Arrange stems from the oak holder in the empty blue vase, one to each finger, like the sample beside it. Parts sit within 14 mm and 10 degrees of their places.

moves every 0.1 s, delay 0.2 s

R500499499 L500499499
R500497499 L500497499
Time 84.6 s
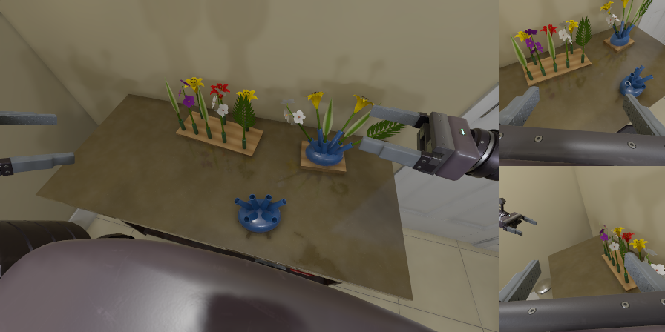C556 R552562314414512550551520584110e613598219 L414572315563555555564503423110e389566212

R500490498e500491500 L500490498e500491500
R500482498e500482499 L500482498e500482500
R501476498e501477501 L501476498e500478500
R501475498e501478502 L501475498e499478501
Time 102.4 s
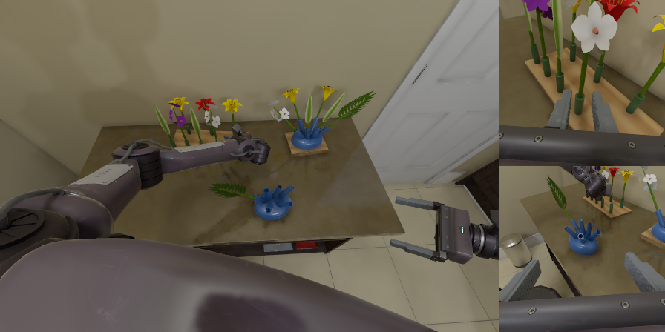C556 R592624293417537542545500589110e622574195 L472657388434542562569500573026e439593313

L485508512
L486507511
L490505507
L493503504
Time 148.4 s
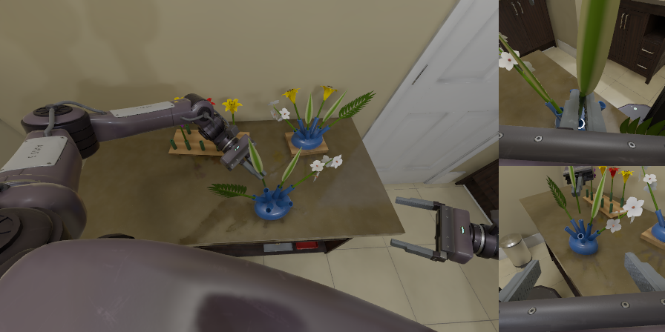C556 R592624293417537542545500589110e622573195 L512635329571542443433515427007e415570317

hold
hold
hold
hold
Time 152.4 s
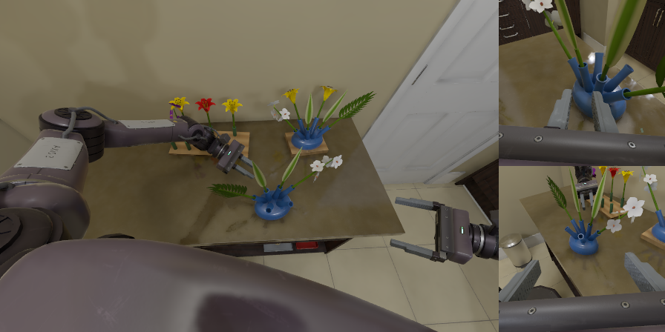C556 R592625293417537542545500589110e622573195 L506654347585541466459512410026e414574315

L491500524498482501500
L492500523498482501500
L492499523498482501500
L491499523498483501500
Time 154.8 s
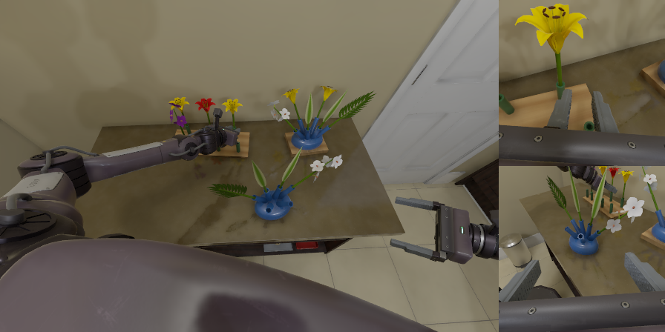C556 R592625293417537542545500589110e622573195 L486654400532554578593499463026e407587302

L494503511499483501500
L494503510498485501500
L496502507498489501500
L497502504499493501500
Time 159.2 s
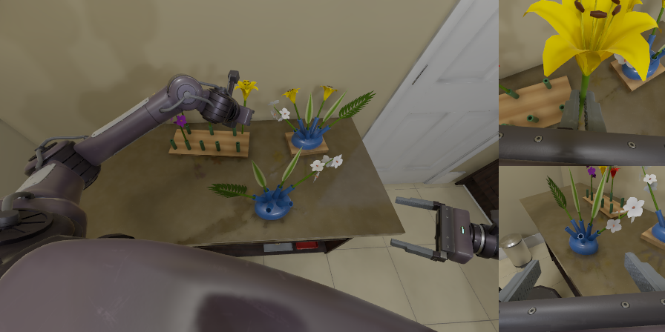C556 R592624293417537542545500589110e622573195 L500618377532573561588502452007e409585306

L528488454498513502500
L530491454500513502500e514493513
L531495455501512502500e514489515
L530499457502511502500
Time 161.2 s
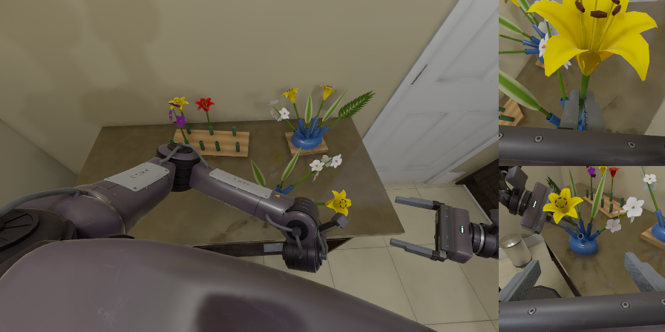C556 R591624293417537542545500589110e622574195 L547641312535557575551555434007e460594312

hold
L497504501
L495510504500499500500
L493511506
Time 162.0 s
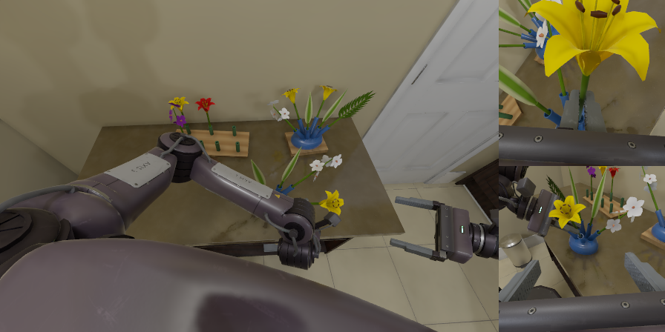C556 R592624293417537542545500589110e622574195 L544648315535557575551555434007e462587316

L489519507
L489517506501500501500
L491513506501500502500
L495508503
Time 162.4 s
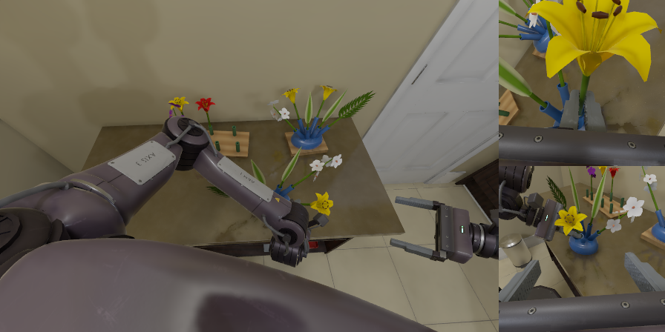C556 R592624293417537542545500589110e622574195 L540656318534556576551557435007e466580319

L498502500
hold
hold
L498499499500500500519
hold
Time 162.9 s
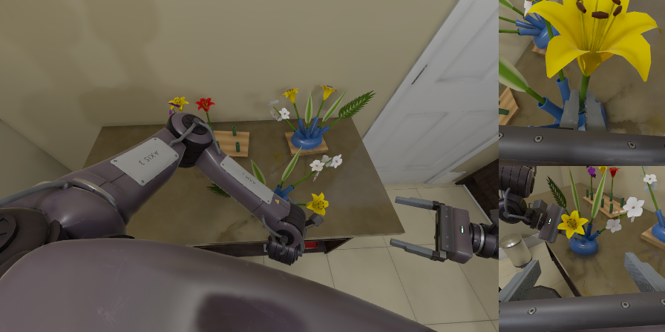C556 R592624293417537542545500589110e622574195 L539658319533556576550558435007e467579319

hold
hold
hold
hold
hold
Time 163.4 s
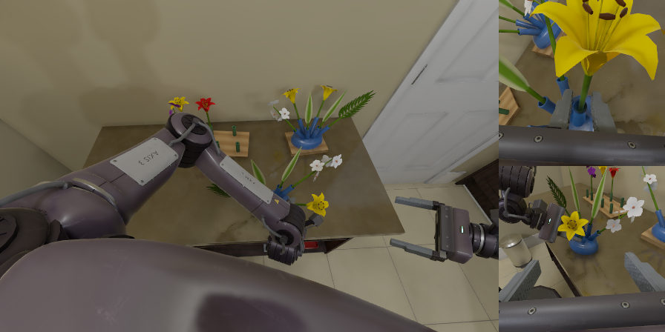C556 R592624293417537542545500589110e622574195 L539658319533556576550558435026e467579319

hold
R499492499500501500500 L497495493
R499482501500502500500 L494490487
R499469502499504499500 L491485485498503499500
R499459504499506498500e494501488 L492481485495507498500
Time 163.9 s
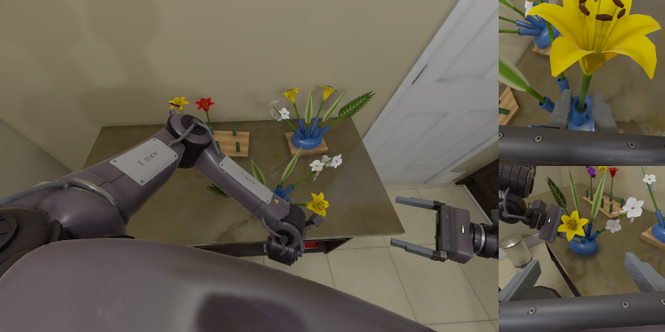C556 R592622293418537543546500589110e621574194 L539657317533557576550558435026e464582318

R499453505499508498500e494503489 L494478489492510497500
R501449506499509499500e495502491 L494477493489512497500
R502448506499509499500e497499494 L493476496488513498500e507405516
R501449506499509499500e499500500 L492476497488513499500e497408505
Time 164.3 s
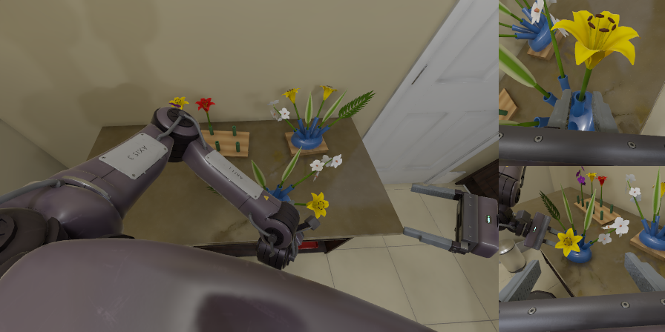C556 R593604296424540551555500583110e618576189 L536648312543562566543550425026e463564325

R500448506499509499500 L490476498488513499500e483420498
R500447506498510498500e506493505 L489474499487513499500e462441495
R500447506498510498500e509485505 L490472501487513498500e441465495
R500448506499510499500e510484508 L490471502487513497500e429484493
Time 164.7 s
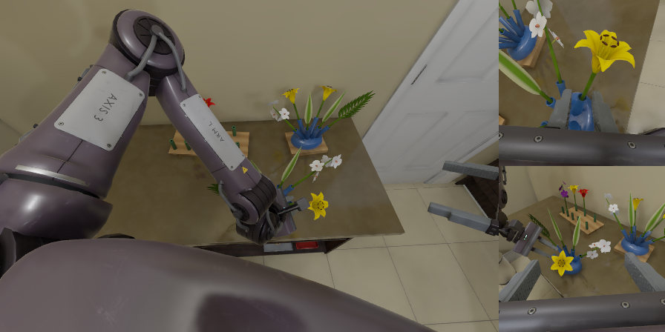C556 R594582299432543560567501574110e618575189 L532638311555571544528534410026e454531326

R501448506499510499500 L489470503487513497500e429495488
R501448506499509498500 L488470504487513497500e432502483
R502448506499509498500 L487468505487512497500e439507480
R503449505498510499500 L485465507487511498500e447510478
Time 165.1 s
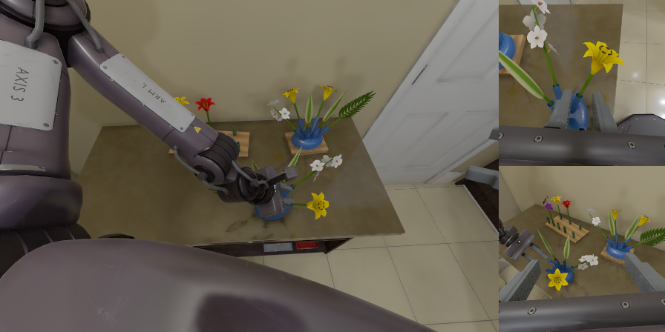C556 R595558302444546568577501563110e624567193 L529625312564575518510515402026e424526321

R502452504498510499500 L482462509486511498500e453512477
R501457504499508499500 L480459511486511497500e465512479
R500467504500506499500 L479457514488510496500e474504481
R500478502500504499500 L478456515489508496500e482497483
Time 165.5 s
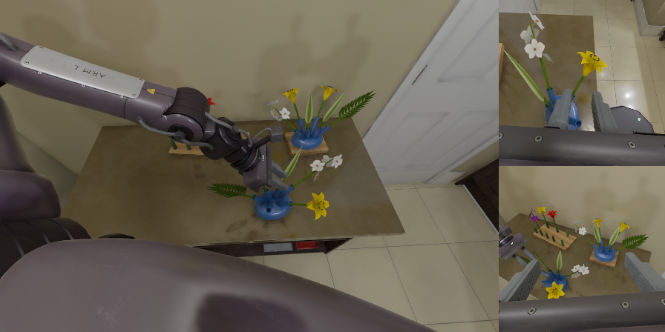C556 R597537304455549574586501551110e628553199 L522609316568573492493495400026e403531311

R500489500500502499500 L479455516491505497500
R499496499500501500500 L479454516493503497500
L480454515495502496500
L480453515497500495500
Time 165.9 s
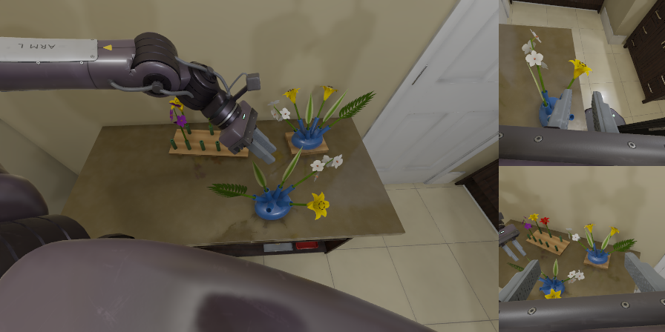C556 R597529305459550576588500547110e629548200 L513590323570567474483481403026e395530303

L480453515500498495500
L481452514502496495500
L482451512503494495500
L482451510505493495500e490499484
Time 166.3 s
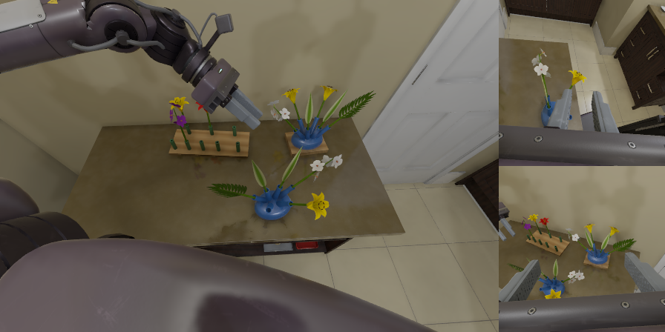C556 R597529305459550577588500547110e629548200 L504569330575560474482480404026e389531296

L483451508506492495500
L485450506507491495500
L486452503508490495500
L488456501508491495500
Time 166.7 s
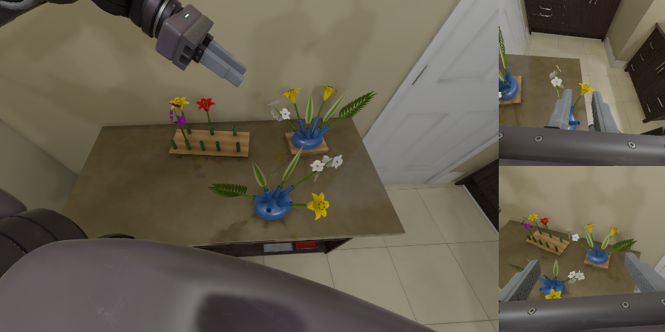C556 R597529305459550577588500547110e629548200 L497547335582556487492489401026e385532289

L492467499506493496500
L495478498504496497500
L497489499502498499500
hold
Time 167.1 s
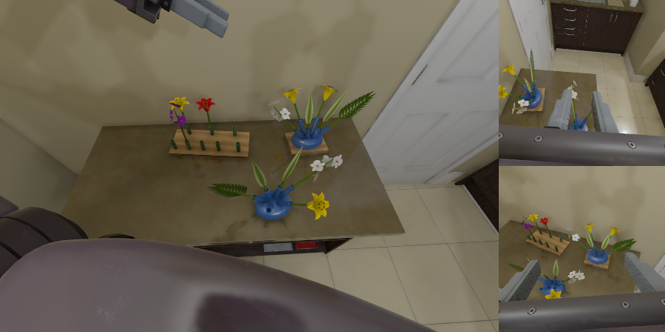C556 R597529305459550577588500547110e629548200 L493532336586551502503498400026e383534286

hold
hold
hold
hold
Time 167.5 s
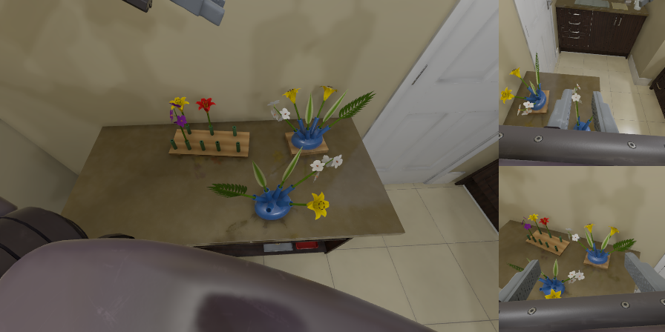C556 R597529306459550577588500547110e629548200 L492529336586550504505500400026e382534285

L500500498
R500500498 L500500498
hold
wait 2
B499502499
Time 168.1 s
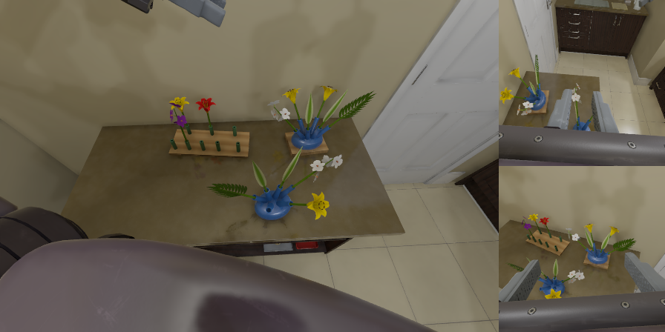C556 R597529305459550577588500547110e629548200 L492529335586550504505500400026e382534285

B495508495
B490517489
L495499497 B485527483
B481536478
B477543474
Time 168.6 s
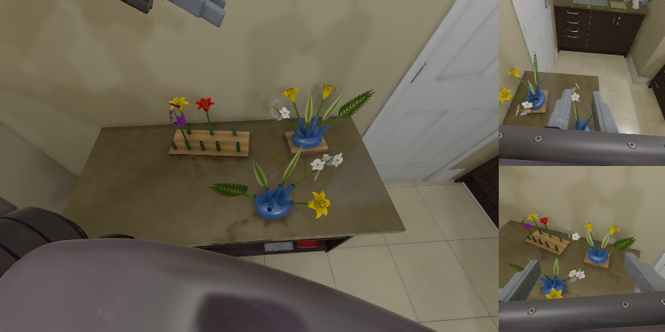C556 R597530305459550576588501547110e624548198 L492529335586551504505500400026e378534285

R495498499 B473548470
B471552467
B470555465
B469558464
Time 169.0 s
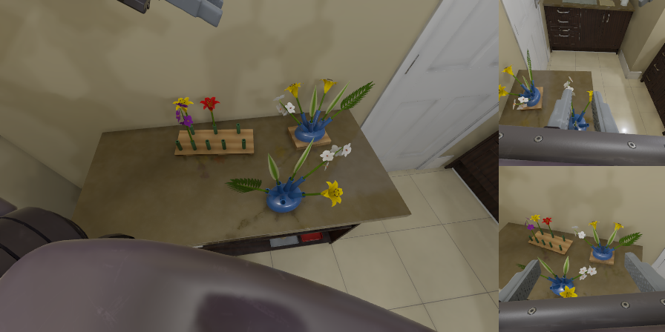C556 R596529305459550577588500547110e628548200 L491529335586550504505500400026e382535285

B469558464
B470557465
B471554467
B473550469
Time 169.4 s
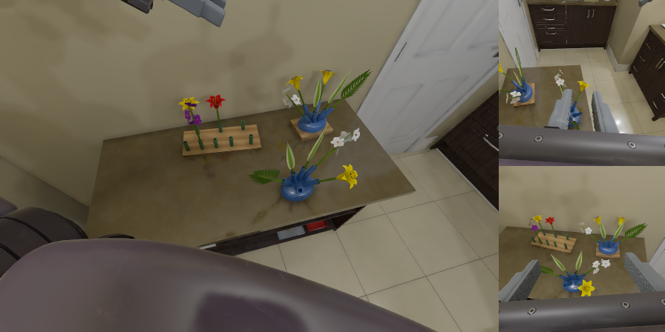C556 R597529305459550577588500547110e625548198 L492529335586550504505500400026e380534286

B476544472
B480537476
B483530481
B488522486
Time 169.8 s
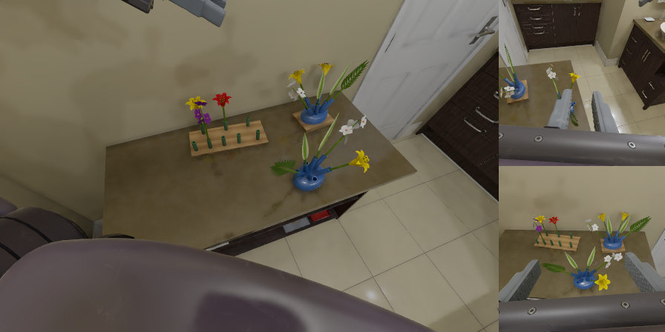C556 R597529306460550577588500547110e630548201 L492529336587550504505500400026e384534286

B493513492
hold
hold
hold
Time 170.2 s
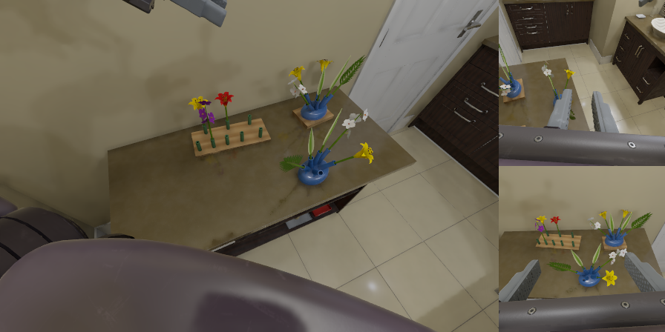C556 R598529306460550577588500547110e630548201 L493529336587550504505500400026e384534286

hold
hold
hold
hold
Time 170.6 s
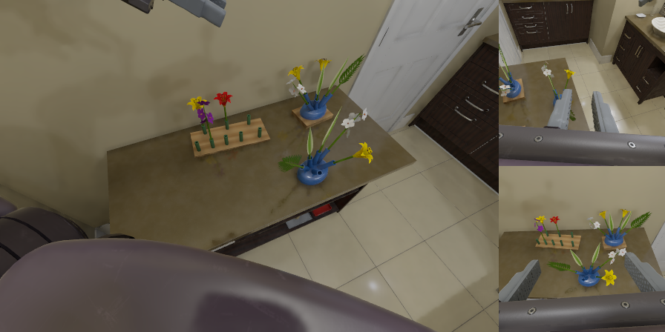C556 R597529305459550576588500547110e628548200 L492529335586550504505500400026e381534285

hold
hold
hold
hold
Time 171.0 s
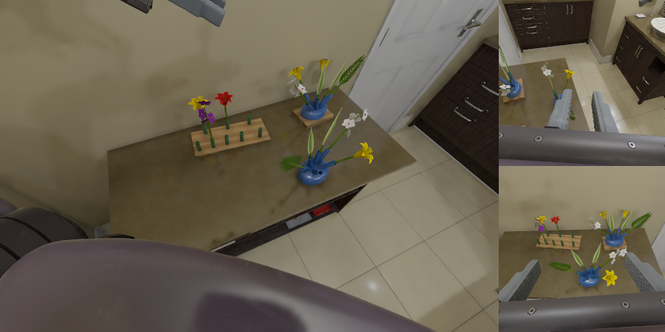C556 R597529305459550577588500547110e629548200 L492529335586550504505500400026e383534285

R499502498 L499502498
R498506498e500507500 L498506498e500507501
R499511498e500511501 L498511498e501512501
R499515499e500515501 L499515499e501516501
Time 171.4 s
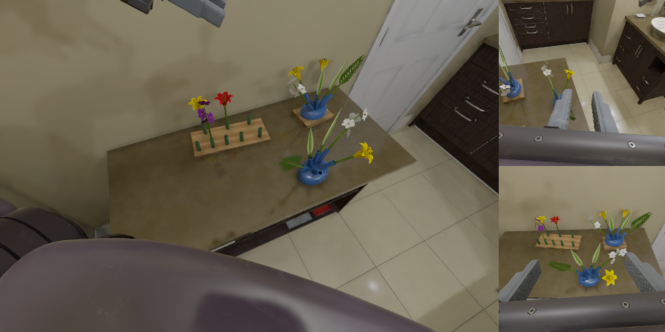C556 R597530305459550577588500547110e629549200 L492530335586550504505500400026e382535285

R499518499e500518501 L500519499e501518501
R500523499e500521500 L500523499e500520500
R500523499e500522499 L499523499e500520500
R499522498e500521499 L499521498e500520500
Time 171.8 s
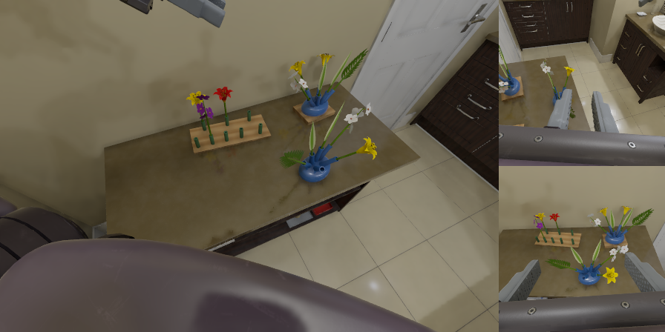C556 R597530305459550577588500547110e629550200 L492530335586550504505500400026e382536285

R499519498e500519500 L499519498e501519501
R499519499e500518500 L499519499e501519501
R499519499e500519501 L499520500e501519501
R499518499e500518501 L499518499e501519501
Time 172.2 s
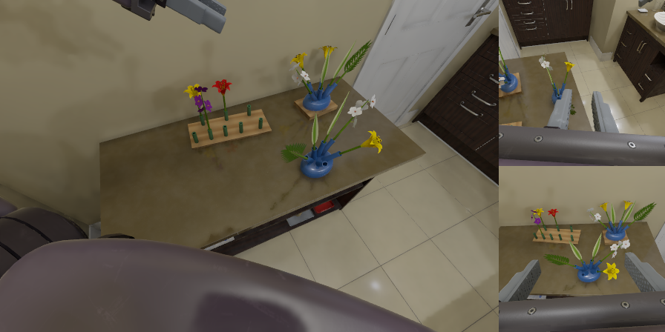C556 R597531305459550577588500547110e629551200 L492531335586550504505500400026e382536285

R500520499e500520500 L499520499e501520501
R500521499e500520501 L499520498e501520501
R499518498e500519501 L500519498e501519501
R499519498e500519500 L500520499e501519501
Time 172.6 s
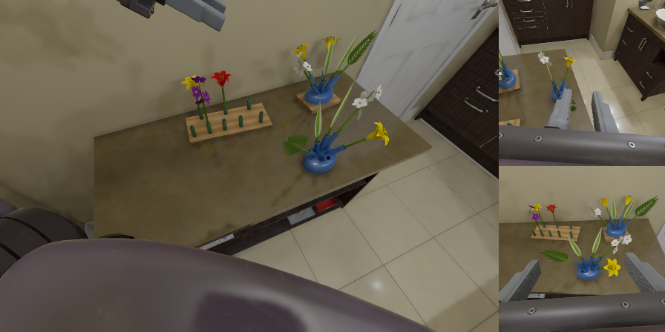C556 R597531305459550576588500547110e629549200 L492531335586550504505500400026e382535285

R499521499e500520500 L499521499e500520501
R499518499e500518500 L499518499e500518501
R499516499e500517500 L499517499e501517500
R499519499e500518501 L499518499e501519501
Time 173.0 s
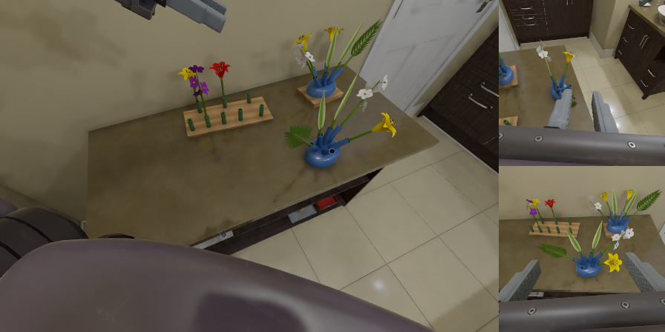C556 R597531305459550577588500547110e629551200 L492531335586550504505500400026e382536285

R500520499e500520501 L499520499e501520501
R500521499e500520500 L500521499e500520501
R500518499e500518500 L500518498e500518501
R499516498e500517500 L499517498e500517500
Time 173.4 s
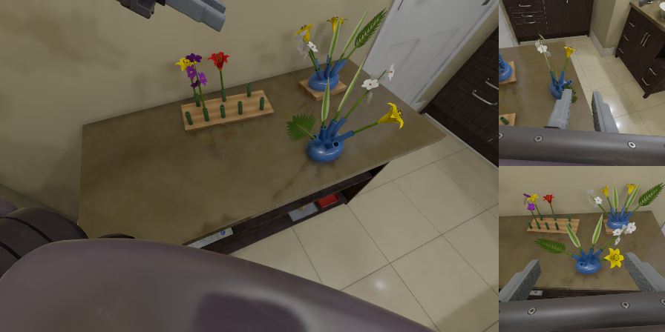C556 R597531305459550577588500547110e629551200 L492531335586550504505500400026e382536285

R499516498e500517500 L499517499e501517500
R499521499e500520501 L499520499e501520501
R499521499e500520501 L499520499e501521501
R500521499e500521500 L499522499e500521501
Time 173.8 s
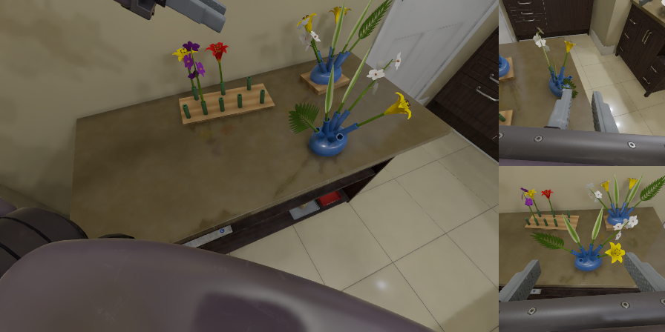C556 R597530305459550577588500547110e629550200 L492530335586550504505500400026e382536285

R500518499e500517500 L500518499e500517501
R499514499e500515500 L500515499e501515501
R499514499e500515501 L499513499e501516501
R499512499e501514502 L499513499e501515501
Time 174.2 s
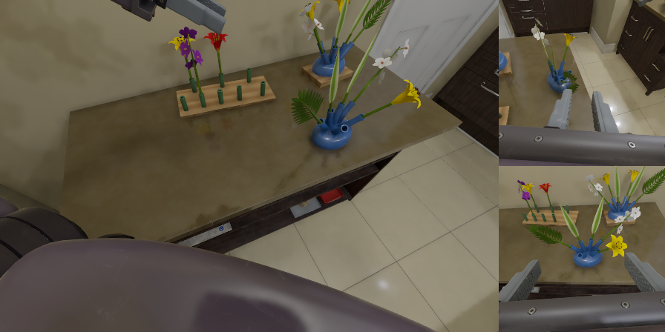C556 R597531305459550577588500547110e629551200 L492531335586550504505500400026e382536285

R499508499e500509501 L499509499e501510501
R499504499e500504500 Le501505502
hold
hold
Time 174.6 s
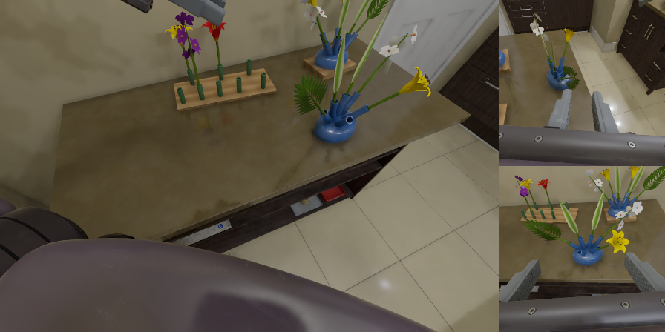C556 R597529305459550577588500547110e629548200 L492529335586550504505500400026e382534285

hold
L499501500
L496505504
L490509511500499500500
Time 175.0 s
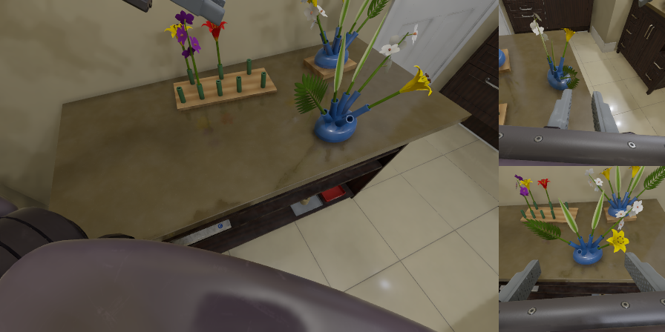C556 R597529305459550577588500547110e629548200 L492529336586550504505500400026e382534286

L482516520500498500500
L474522527500496500500
L469525531501495500500
L466527532501494500500
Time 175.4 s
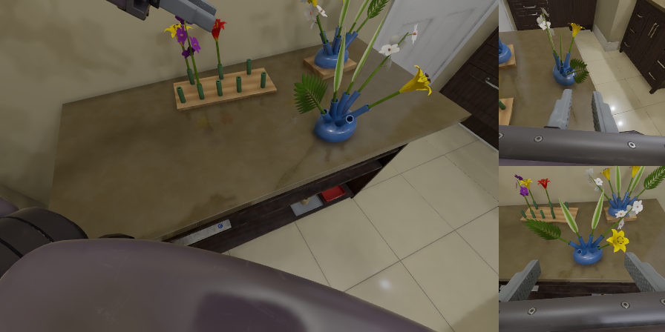C556 R597529305459550577588500547110e629548200 L485536344586550507508500400026e381537285

L466528533501493500500
L466527533501493501500
L467527533500493501500
L467528533500492501500
